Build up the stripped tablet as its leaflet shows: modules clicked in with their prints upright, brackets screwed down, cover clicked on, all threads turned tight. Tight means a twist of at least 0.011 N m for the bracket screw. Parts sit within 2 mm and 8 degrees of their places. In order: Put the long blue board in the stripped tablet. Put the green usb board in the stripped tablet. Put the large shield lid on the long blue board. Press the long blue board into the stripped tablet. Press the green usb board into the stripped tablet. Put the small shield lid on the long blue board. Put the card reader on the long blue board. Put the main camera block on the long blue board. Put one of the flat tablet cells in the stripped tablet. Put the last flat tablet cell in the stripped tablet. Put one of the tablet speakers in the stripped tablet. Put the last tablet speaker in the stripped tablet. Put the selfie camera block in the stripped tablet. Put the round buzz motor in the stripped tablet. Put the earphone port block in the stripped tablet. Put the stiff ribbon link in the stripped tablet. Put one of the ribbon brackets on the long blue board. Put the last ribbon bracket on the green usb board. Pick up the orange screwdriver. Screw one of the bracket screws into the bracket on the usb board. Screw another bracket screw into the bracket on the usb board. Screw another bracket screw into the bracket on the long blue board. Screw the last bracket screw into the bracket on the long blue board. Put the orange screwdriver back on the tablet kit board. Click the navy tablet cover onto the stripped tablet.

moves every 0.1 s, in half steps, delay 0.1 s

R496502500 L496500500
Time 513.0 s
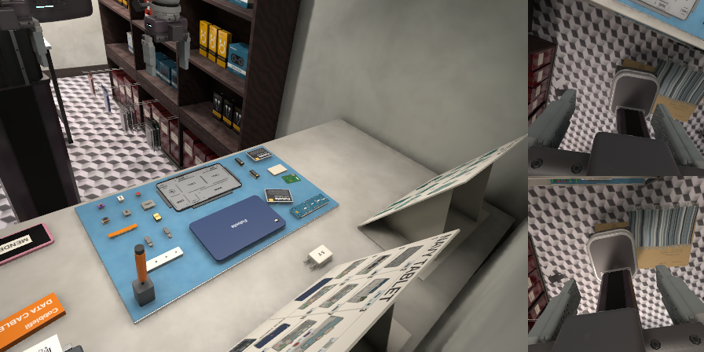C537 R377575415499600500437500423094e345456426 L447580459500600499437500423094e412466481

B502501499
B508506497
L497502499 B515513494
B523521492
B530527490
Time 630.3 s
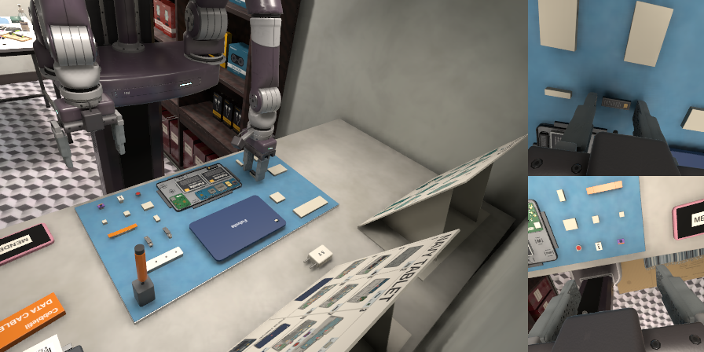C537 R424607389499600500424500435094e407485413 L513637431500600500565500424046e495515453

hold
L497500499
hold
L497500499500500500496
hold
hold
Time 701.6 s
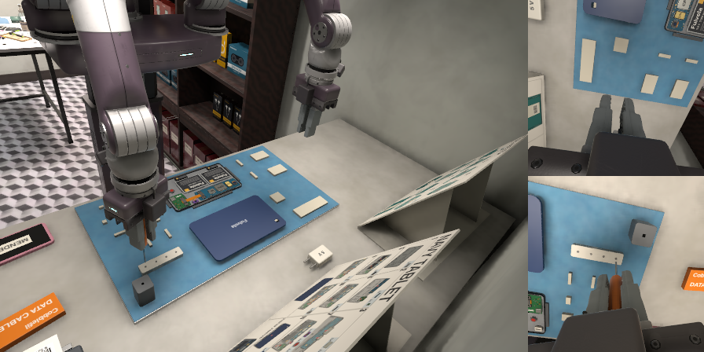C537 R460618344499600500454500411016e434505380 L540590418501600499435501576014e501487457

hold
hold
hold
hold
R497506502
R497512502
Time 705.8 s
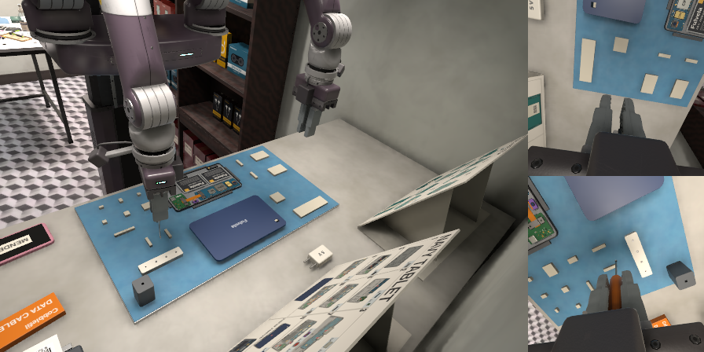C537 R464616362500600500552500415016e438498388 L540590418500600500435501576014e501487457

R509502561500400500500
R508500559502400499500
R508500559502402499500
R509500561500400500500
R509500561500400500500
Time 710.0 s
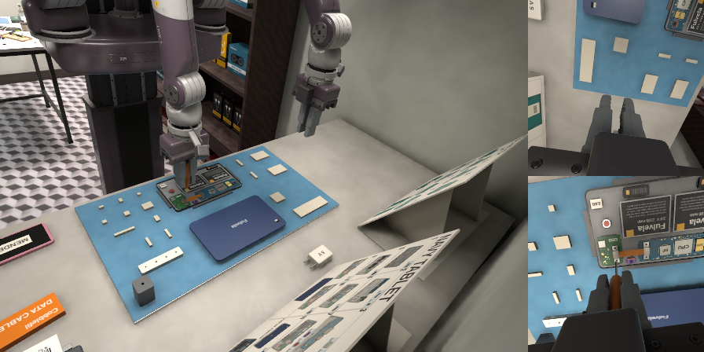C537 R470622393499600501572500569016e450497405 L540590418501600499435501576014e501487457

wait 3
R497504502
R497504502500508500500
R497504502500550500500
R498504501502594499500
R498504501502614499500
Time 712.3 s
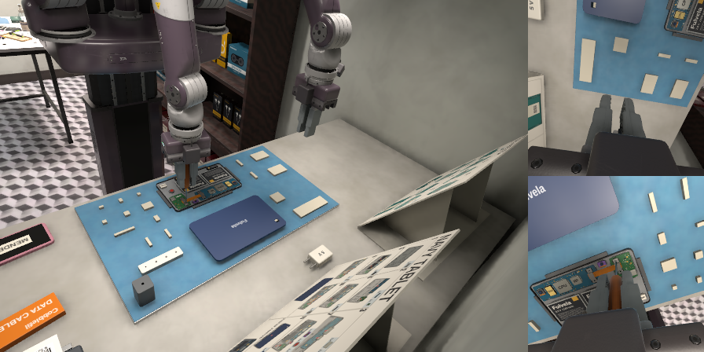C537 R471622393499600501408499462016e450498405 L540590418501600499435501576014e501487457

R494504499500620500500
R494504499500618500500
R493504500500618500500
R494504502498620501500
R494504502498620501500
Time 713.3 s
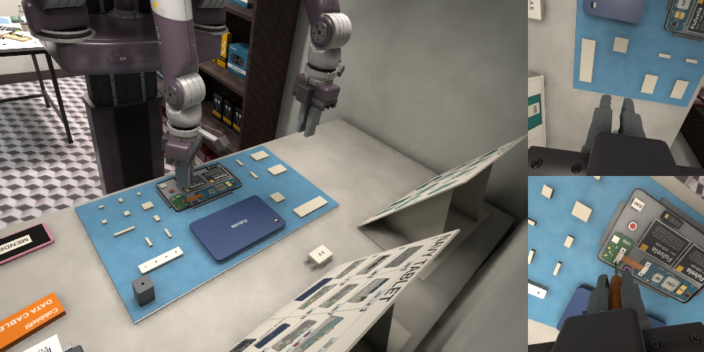C537 R470622393500600501525499597016e449498405 L540590418501600499435501576014e501487457

R498494501500454500500
R498498501499406498500
R497500499499386498500
R496500498500382500500
R496500498500382500500
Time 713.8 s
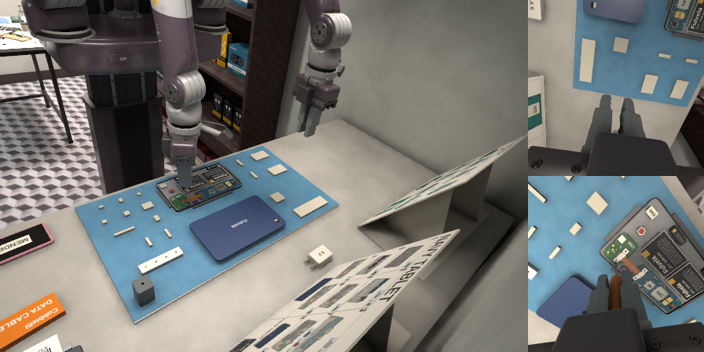C537 R470621393500600501478499597016e449497405 L540590418501600499435501576014e501487457

R497502499500382500500
R498502501500384500500
R498500501500384500500
R498500501500382500500
R497500499500380500500
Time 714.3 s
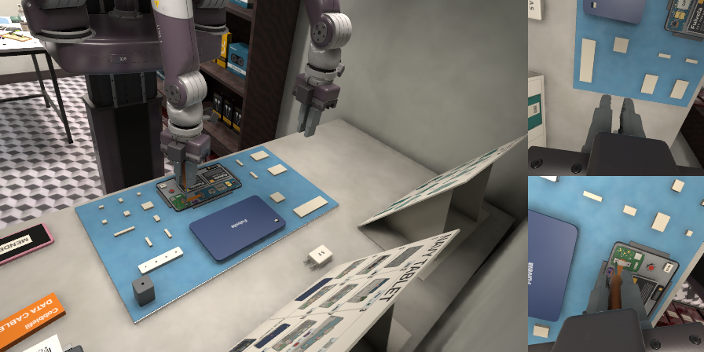C537 R471621393499600500403499523016e449497405 L540590418500600499435501576014e501487457

R496500500500382500500
R498500501500384500500
R498500501500382500500
R497500502500382500500
R497500502500382500500
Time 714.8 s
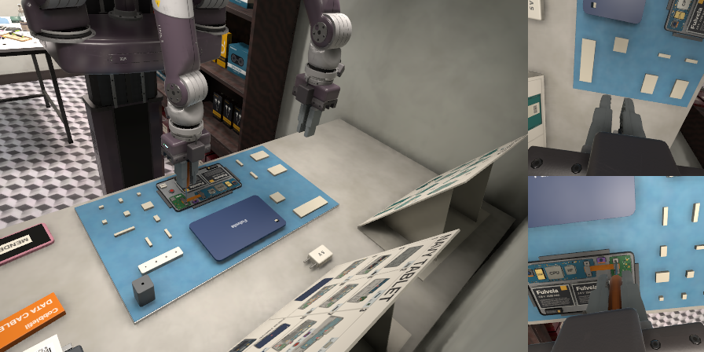C537 R471621393499600500437499422016e449497406 L540590418501600499435501576014e501487457

R497500502500382500500
R497500502500382500500
R495500503500380500500
R495500503500382500500
R496500500500382500500
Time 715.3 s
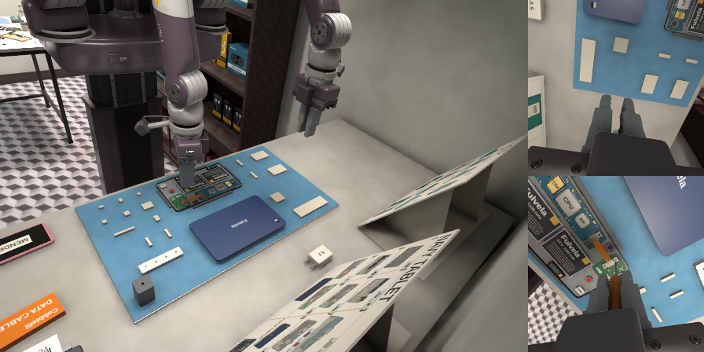C537 R471621393499600500544500410016e449497406 L540590418500600499435501576014e501487457

R496500500500382500500
R494502502500384500500
R494502502500382500500
R494500499502382499500
R494500499501384497500
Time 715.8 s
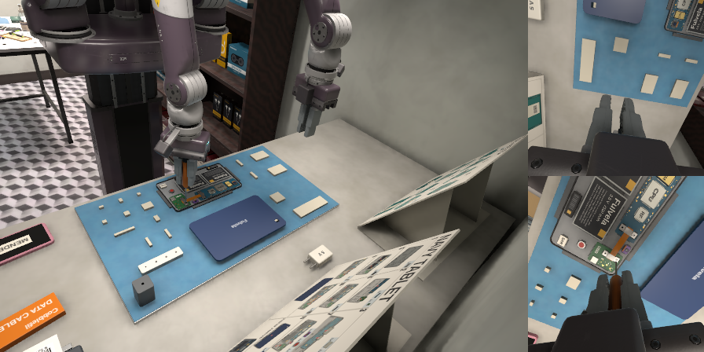C537 R470621394499600500600501500016e449497406 L540590418500600499435501576014e501487457

R496500500499390498500
R496500500500430500500
R497500499500476500500
R497500499
hold
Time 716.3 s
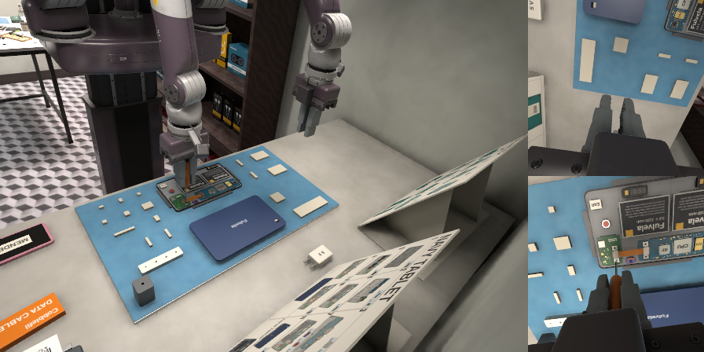C537 R470621393499600501573500568016e449497406 L540590418500600499435501576014e501487457

hold
R496504500500498500500
R496508500
R497506502
R497502502502508499500
R497504502502550499500
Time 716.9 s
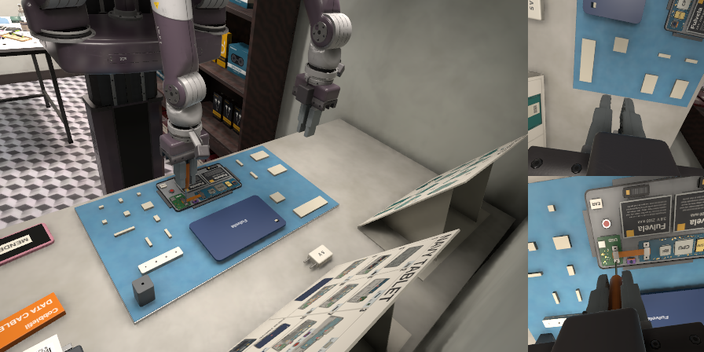C537 R470622394499600500572500569016e449498406 L540590418501600499435501576014e501487457

R497504502500594500500
R497504502500614500500
R497504499502620499500
R497504499502620499500
R497504499500618500500
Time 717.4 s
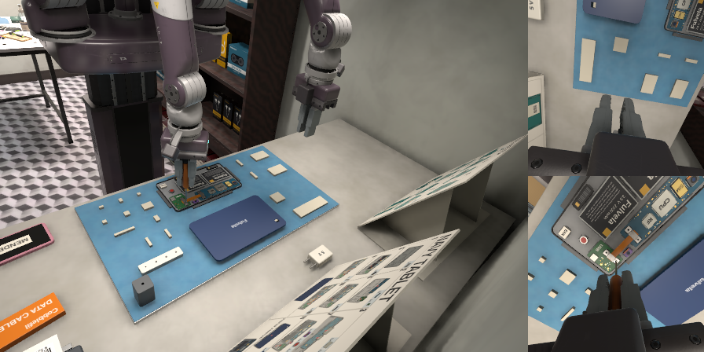C537 R470622394500600501600500495016e449498406 L540590418500600499435501576014e501487457

R497504499500620500500
R497504499500620500500
R497504499500620500500
R496504498500620500500
R496504498500620500500
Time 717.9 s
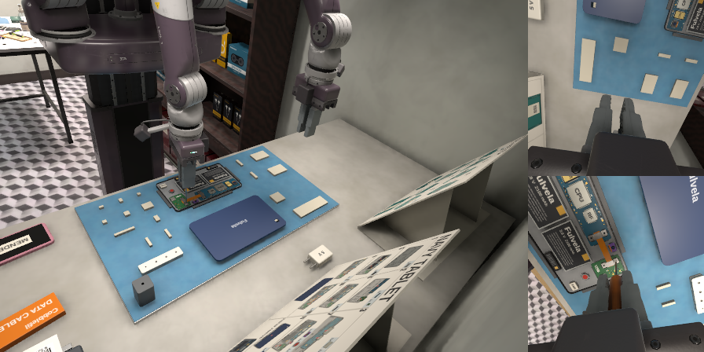C537 R471622394500600500539500408016e449498406 L540590418500600499435501576014e501487457

R496504498500620500500
R494504499500618500500
R494504499500620500500
R494504499500620500500
R494504499500618500500
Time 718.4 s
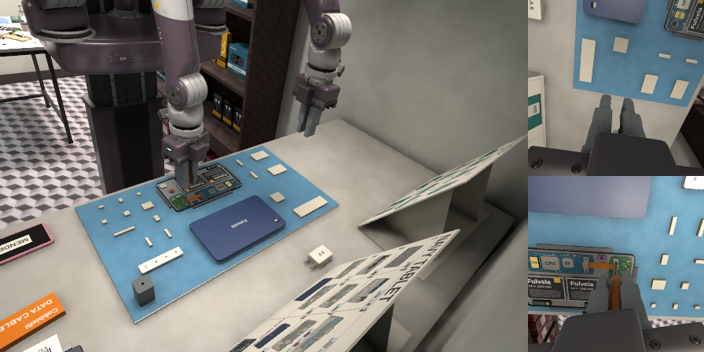C537 R471622393499600500433500425016e449498406 L540590418501600499435501576014e501487457

R493504500500620500500
R493504500500620500500
R493504500500618500500
R493504500500618500500
R493504500500620500500
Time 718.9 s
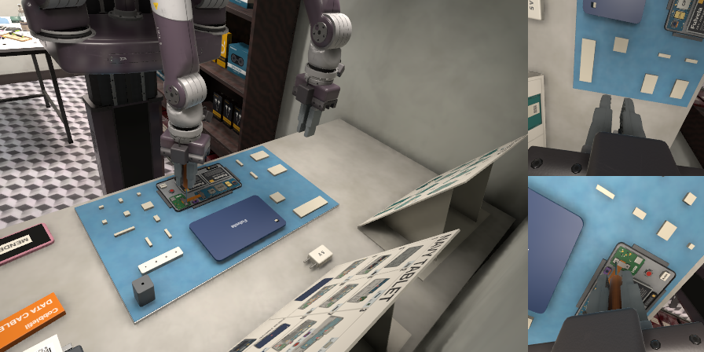C537 R470622393499600501404499527016e449498405 L540590418500600499435501576014e501487457

R494504502500620500500
R494504502500620500500
R494504502500618500500
R494504502500620500500
R495502503501612502500
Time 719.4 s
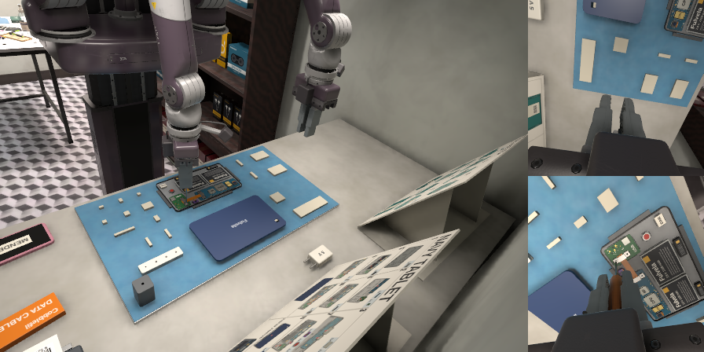C537 R470622393500600501483499598016e448498405 L540590418501600499435501576014e501487457

R497498502501570502500
R496494500500516500500
R496494500499454498500
R496498500500406500500
R497500499500388500500
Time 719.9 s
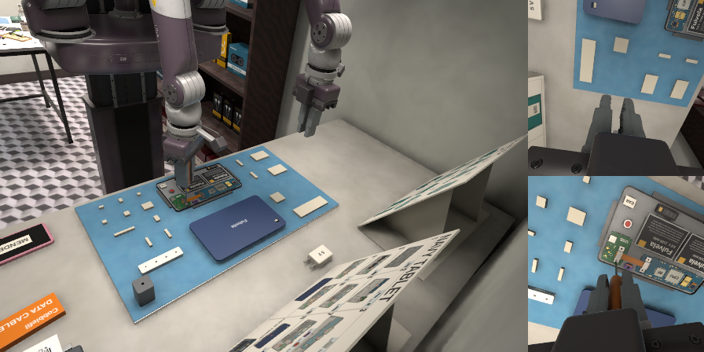C537 R470621393500600501520499598016e448497406 L540590418500600499435501576014e501487457

R497500499500384500500
R497500499500382500500
R497500499500382500500
R497500499500382500500
R497500499502382499500
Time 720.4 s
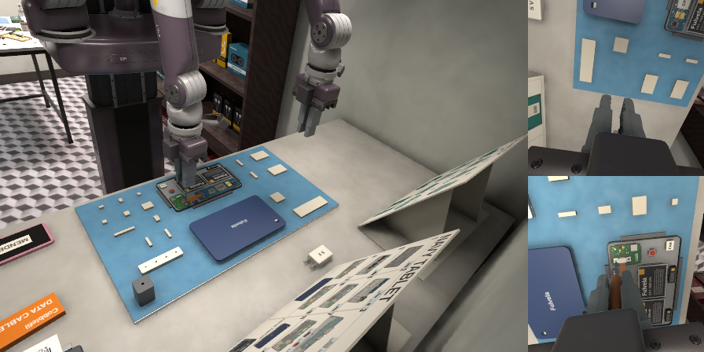C537 R470621393499600501422499562016e448498406 L540590418500600499435501576014e501487457

R497500499502384499500
R498500501499382498500
R498500501499382498500
R498500501500380500500
R498500501500382500500
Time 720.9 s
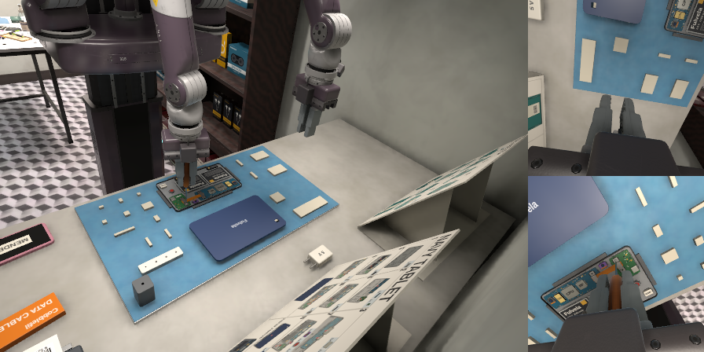C537 R471621393499600500410500457016e448498406 L540590418500600499435501576014e501487457

R497500502500382500500
R497500502500382500500
R497500502500382500500e516508499 Le516518495
R495502503500382500500
R497502502499382498500
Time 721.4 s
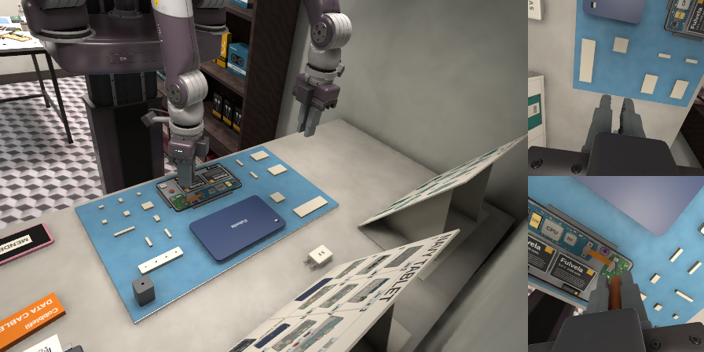C537 R471621393499600501500501400016e449497406 L540590418500600500435501576014e501487457

R496500500499382498500
R494498502500382500500
R494500502500382500500
R496500500499384498500
R496500500499382498500
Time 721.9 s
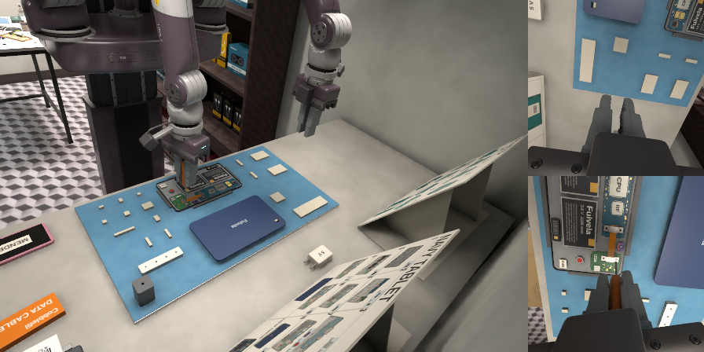C537 R470621394499600500590501456016e449497406 L540590418500600499435501576014e501487457

R496500500500380500500
R494500499500382500500
R494500499500390500500
R496500500500432500500
R496500500502476499500
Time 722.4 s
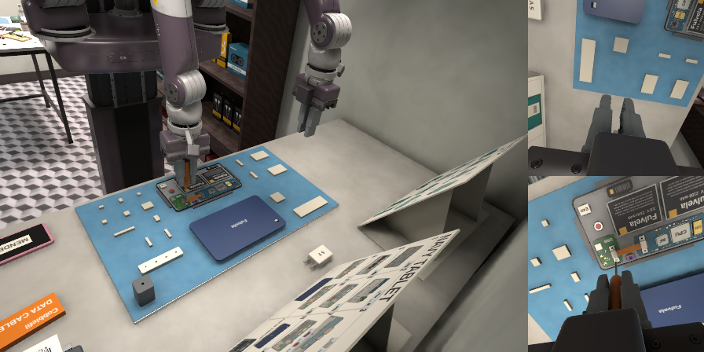C537 R470621394499600500580500561016e448497406 L540590418500600499435501576014e501487457

hold
hold
hold
R497506502
R497512502500498500500
